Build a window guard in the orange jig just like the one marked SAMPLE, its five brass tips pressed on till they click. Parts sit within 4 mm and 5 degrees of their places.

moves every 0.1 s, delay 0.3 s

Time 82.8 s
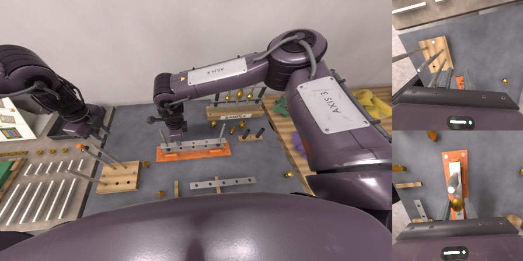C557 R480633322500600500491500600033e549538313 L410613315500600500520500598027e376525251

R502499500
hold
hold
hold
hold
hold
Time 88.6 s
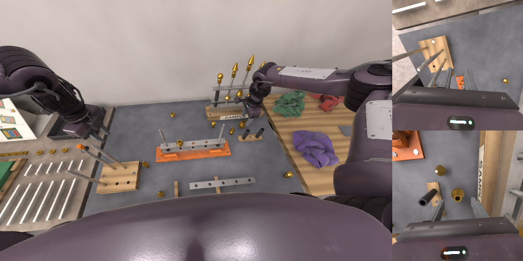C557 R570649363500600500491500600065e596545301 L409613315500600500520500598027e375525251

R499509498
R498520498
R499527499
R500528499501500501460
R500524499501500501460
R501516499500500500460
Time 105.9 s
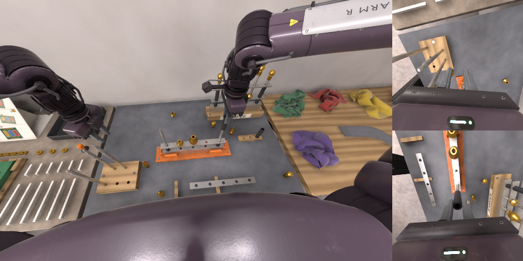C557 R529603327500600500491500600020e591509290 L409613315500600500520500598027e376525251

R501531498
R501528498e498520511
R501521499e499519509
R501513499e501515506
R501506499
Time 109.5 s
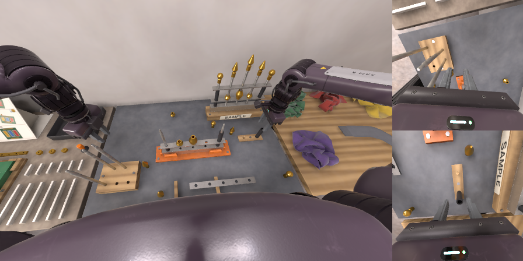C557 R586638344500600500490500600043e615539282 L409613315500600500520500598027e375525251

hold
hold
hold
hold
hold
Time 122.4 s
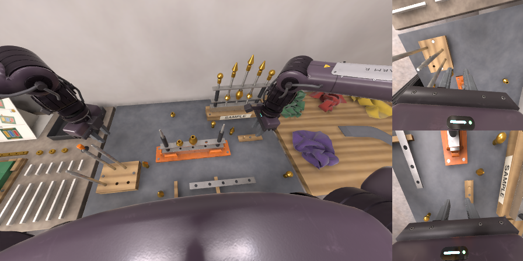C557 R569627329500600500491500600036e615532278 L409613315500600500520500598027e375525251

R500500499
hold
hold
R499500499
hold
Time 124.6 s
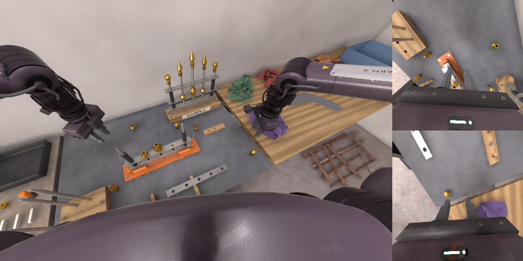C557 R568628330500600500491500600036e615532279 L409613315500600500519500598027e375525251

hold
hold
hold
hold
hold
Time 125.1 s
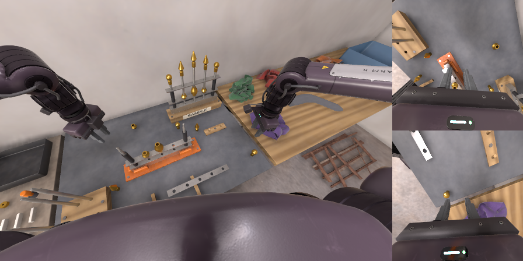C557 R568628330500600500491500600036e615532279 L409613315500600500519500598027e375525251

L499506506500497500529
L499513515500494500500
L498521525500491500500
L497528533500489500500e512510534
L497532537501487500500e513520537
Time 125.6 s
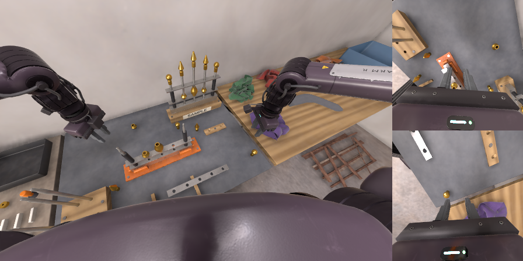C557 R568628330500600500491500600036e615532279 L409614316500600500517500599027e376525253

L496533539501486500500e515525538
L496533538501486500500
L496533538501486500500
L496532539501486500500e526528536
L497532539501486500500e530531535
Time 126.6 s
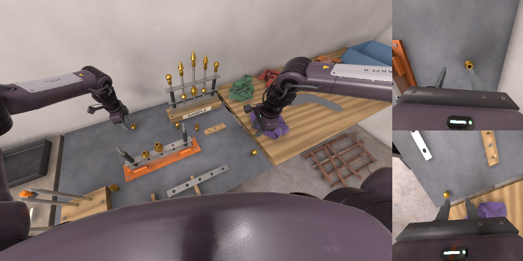C557 R568628330500600500491500600036e616532279 L406646354500600500472501596056e398547288

L499500501
hold
hold
L499499498
hold
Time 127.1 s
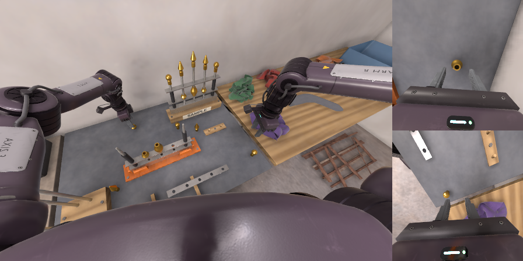C557 R568628329500600500491500600036e615532278 L405656364500600500460500592056e408555295

hold
L499499496
hold
hold
hold
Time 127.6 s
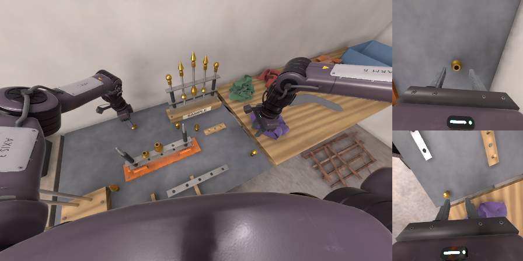C557 R568628329500600500491500600036e615532278 L405656365500600500460500592056e409555295

hold
L500506497500499500500
L500513497
L500518497
L500519498500500500460
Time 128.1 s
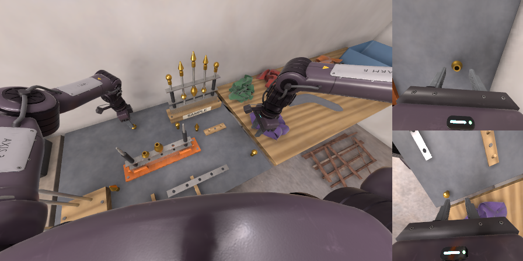C557 R568628329500600500491500600036e615532278 L405656364500600500460500592056e408555295

L501517497500500500460
L501512498500500500460
L500506498
L500501497500500500460
L500498497501500500462
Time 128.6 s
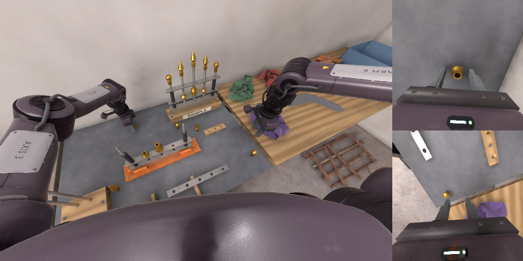C557 R568628329500600500491500600036e615532278 L405666364500600500459500591056e412561296

hold
L499498498
hold
hold
hold
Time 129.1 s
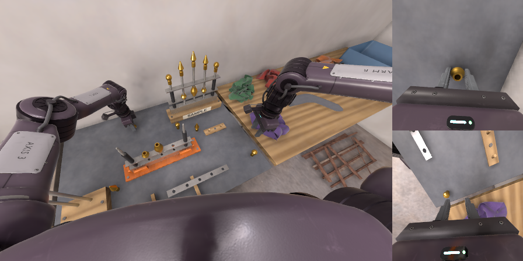C557 R568628329500600500491500600036e616532278 L405667364500600500459500591033e412563296

hold
L500499497
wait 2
L501488497
L504479495500499500500
L515475487500496500500
L528475479500494500500
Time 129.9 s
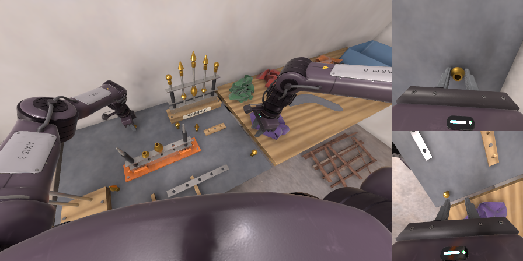C557 R568628329500600500491500600036e615532278 L405667364500600500459500591033e412563296

L537476474500492500500
L541481472499491499500
L543483472499491499500
L544483472500491500500
L544483472500490500500
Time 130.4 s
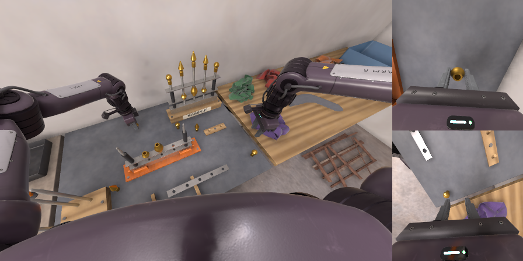C557 R568628329500600500491500600036e616532278 L416655357500600501452499588033e401552290

L542483471499490500500
L542483472499490500500e506493505
L542483472500491499500e509486506
L543483472500491499500e515482509
L542483472500490500500e517484510
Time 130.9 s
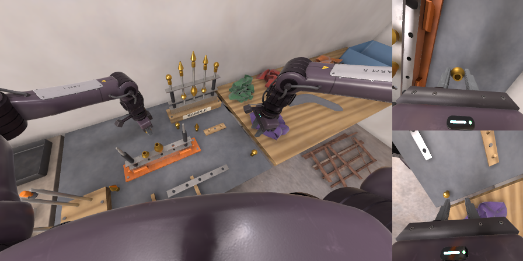C557 R568628329500600500491500600036e615532279 L437647343500600501438499578033e396549287

L540483473500490500500e521484511
L537485475500492500500e521483510
L528488480499494500500e517490508
L519492487499495499500e512498506
L509496493e506499503
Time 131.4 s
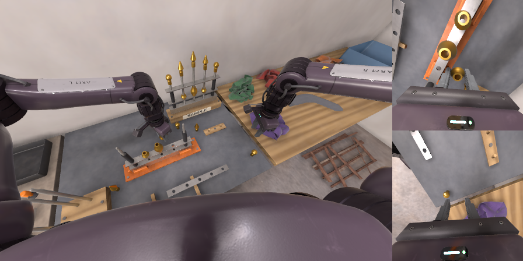C557 R568628330500600500491500600036e615532279 L460638328500600501425499566033e403540292

Le502499501
L498499499
hold
hold
hold
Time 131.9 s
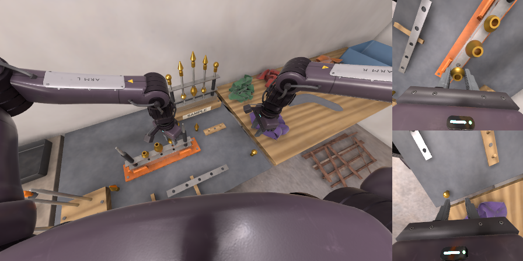C557 R568628330500600500491500600036e615532279 L472633321500600500419500559033e408537294

hold
L499500500
hold
hold
hold
hold
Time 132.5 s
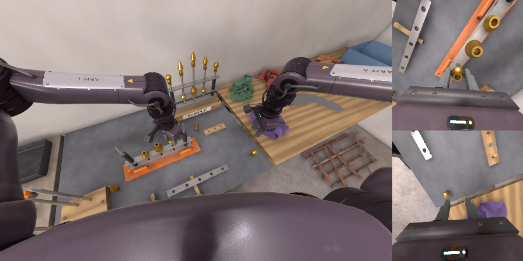C557 R568628330500600500491500600036e615532279 L472633321500600500419500559033e408537294

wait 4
L499506499
L499513499
L499516499
L499515499
L499512498
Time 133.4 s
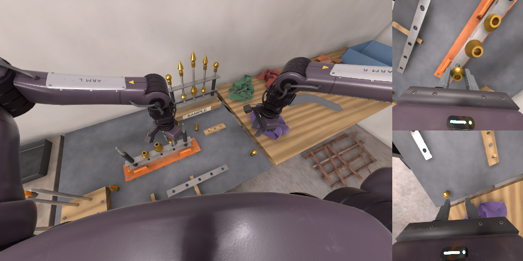C557 R568628330500600500491500600036e615532279 L471636321500600500419500559033e409537294

L499508498
hold
hold
hold
L499499499500500500516
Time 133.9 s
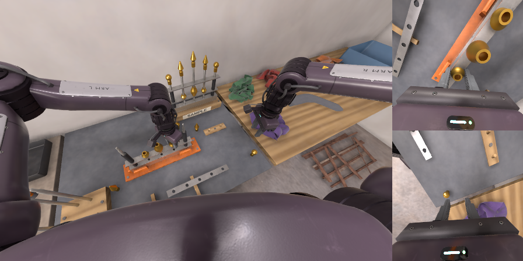C557 R568628330500600500491500600036e615532279 L471642321500600500419500559033e409542295

hold
hold
hold
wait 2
R500503497500500500516 L499495499
R503510493500499500500e504511499 L499487499
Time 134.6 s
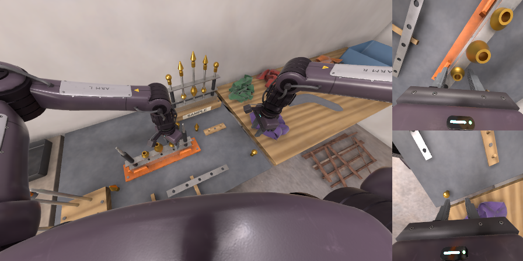C557 R568628330500600500491500600036e615532279 L471642321500600500419500559049e409542295

R506519488500498500500e509522495 L502476496500501500500
R510528483500498500500e510525492 L506466492500502500500e504475497
R512534480500498500500e510524490 L513471484500506501500e511473499
R511535479500497500500e509524488 L523489473499511501500e520487506
R509529482e508520489 L530505465498514501500
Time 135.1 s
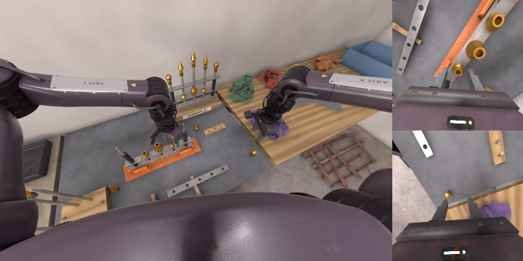C557 R570635326500600500489500599052e618537277 L472635320500600500420500560049e409539294

R507521487501498500500e505514492 L531512464498515501500
R503512493e502508497 L530515465499515501500
Re500502500 L530515465499514501500
L530516464499514502500
R499499498 L529518465499514501500
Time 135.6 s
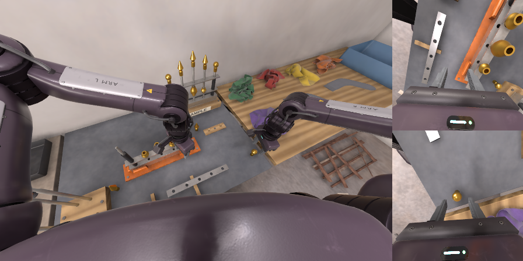C557 R575651318500600500485500599052e622548271 L486633305498600498436500577049e419533298

L525523471499512501500
L518531479500509501500
L510531487500505500500
R499499500 L503525494e509522501
L500515498
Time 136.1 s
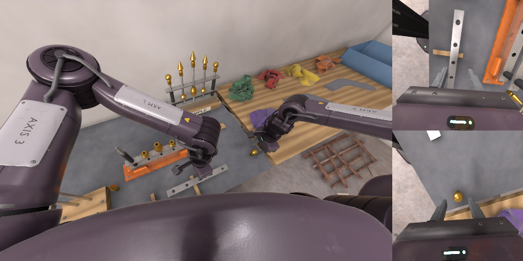C557 R575651317500600500485500599052e622549270 L501644287494600497457500590049e440539303

L499506499
hold
hold
hold
hold
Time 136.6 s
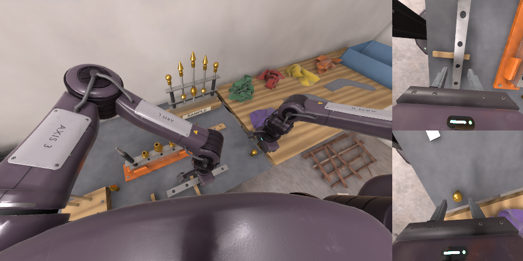C557 R575652318500600500485500599052e622549270 L503654285494600497459500591049e446548303

L498499499500501500500
R498498499
R498498499
hold
hold
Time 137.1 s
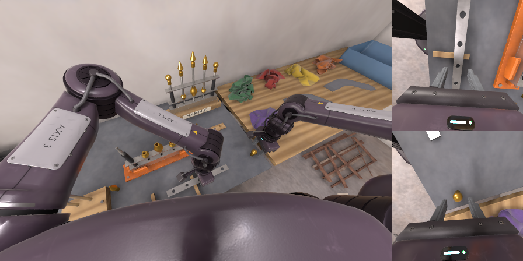C557 R575652318500600500485500599052e622549270 L503654285494600497460500592049e446548303

L499507500
L498514500
L498519499
L499520499500499499460
L499517499500499499460
L499512499500500500460
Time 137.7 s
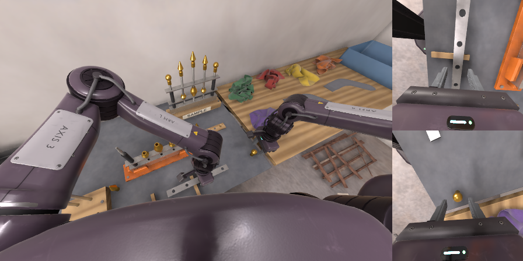C557 R575651318500600500485500599052e622549270 L503657286494600497460500592049e446550303

L499506499
hold
L499499499500500500465
L499499499
hold
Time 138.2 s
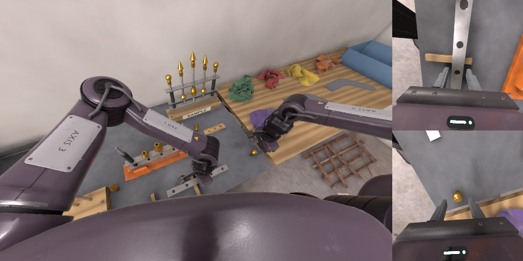C557 R575651318500600500485500599052e622549270 L503665285494600497460500591042e448555303

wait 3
L499489499
L499477499
L497463501
L491452503
L484449508501500499500
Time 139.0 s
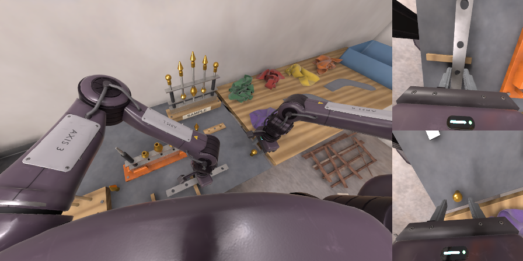C557 R575651318500600500485500599052e622549270 L503663285494600497460500591028e447554303

L477452512
L470458516500500499500
L466461519500500499500e460465485
L465463520e462461480
L465464520501500499500e462468477
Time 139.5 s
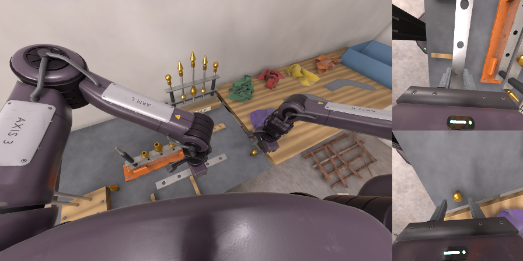C557 R575651318500600500485500599052e622549270 L495638290495600498460500592028e435539302

L464464520501500499500e461477475
L464464520501500499500e463482474
L463464521e470479472
R499499499 L464464521500500499500e476476470
L465466520501499499500e479481471
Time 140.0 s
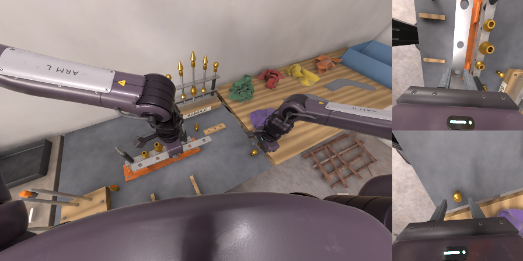C557 R575651318500600500485500599052e622549270 L476618302498600499460500592028e412522291

L468472518501499499500e484485475
L477490511e494490486
L488507505e499497497
L496509502e501502503
Le501501503
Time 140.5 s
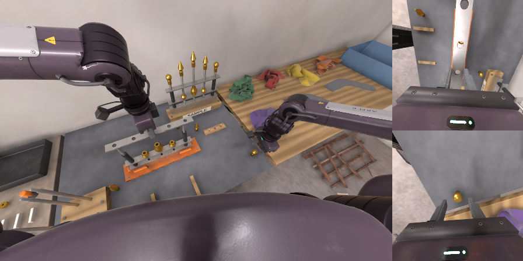C557 R576651318500600500485500599052e623549270 L459602313500600499460500591028e398511275

hold
hold
hold
hold
L499499498
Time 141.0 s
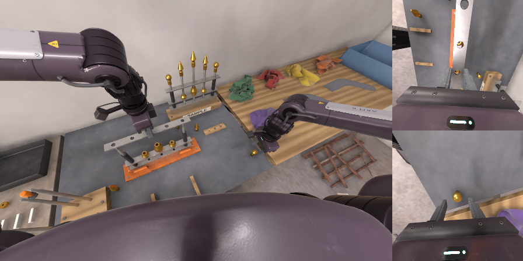C557 R576651318500600500485500599052e622549270 L456605314500600500459500591028e398511274

hold
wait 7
L499504499501500499500
L499510499501501498500
L498512499
L498511499500500499500
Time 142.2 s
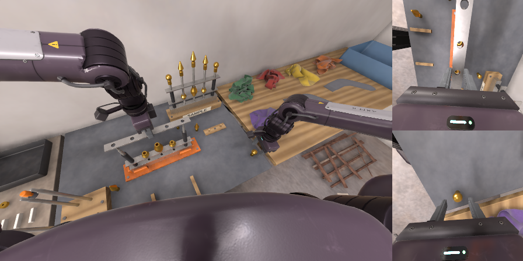C557 R576651318500600500485500599052e623549270 L456605314500600500459500591028e398511275

L499514499
L500518498
L500521498
L499521498e505508509
L499518498
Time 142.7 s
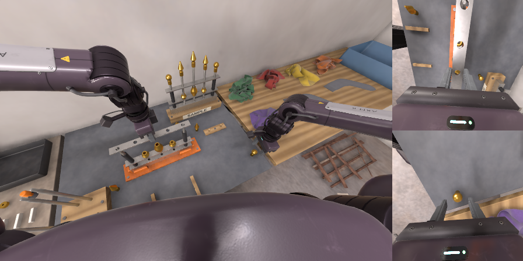C557 R576651318500600500485500599052e623549270 L456614315502600500460501592028e397515276

L499512499
L500505499
hold
L499499498
hold
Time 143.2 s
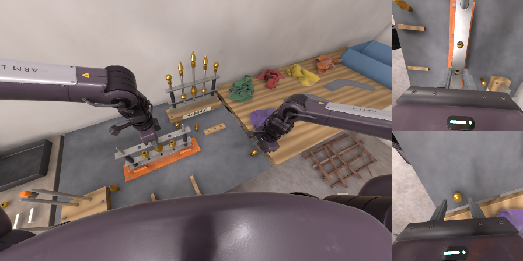C557 R576651317500600500485500599052e623549270 L456623314501600500460501592028e398519280

L499500499500500500515
hold
hold
hold
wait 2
L499498498500500500509
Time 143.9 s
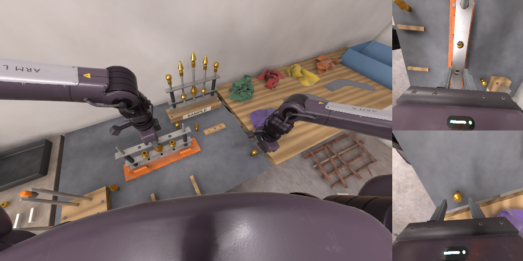C557 R576651318500600500485500599052e623549270 L456624315501600500460500592028e398519281

L499490499
L500482503
L506483518
L511491534
L514499545
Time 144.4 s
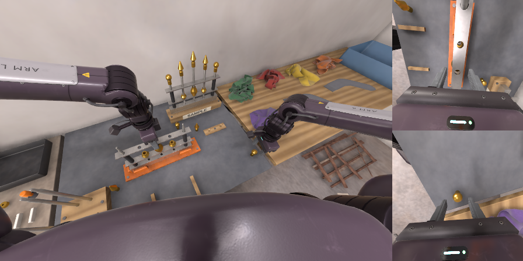C557 R576651318500600500485500599052e623549270 L456623314501600500460501592052e398519280

L515503549
L516506550e540507525
L515509548501500501500
L514515545
L512523541
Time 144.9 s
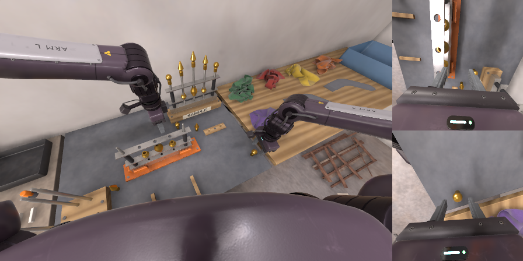C557 R576651318500600500485500599052e622549270 L462618331501600499460501592052e410519288

L509534535
L507542527e531544517
L504546516e520546512
L501546507e517543507
L499536502e511533504
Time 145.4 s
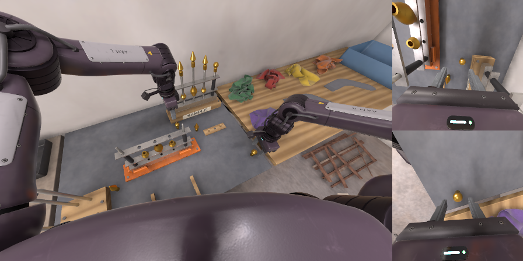C557 R575651317500600500485500599052e622549270 L470627356500600499460501592052e431529299

L499524498e507521502
L499512498
hold
hold
hold
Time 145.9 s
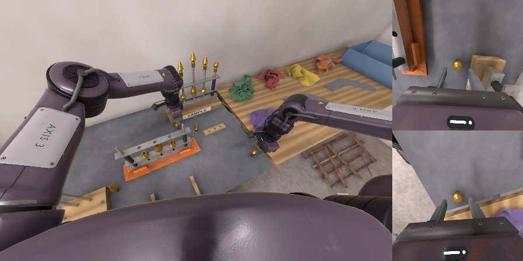C557 R575651317500600500485500599052e622549270 L472651363500600500460500592052e438548303

L498508498
L498517498500499500500e507519500
L498523499e511525501
L499525499500500500460
L499521498500500500460
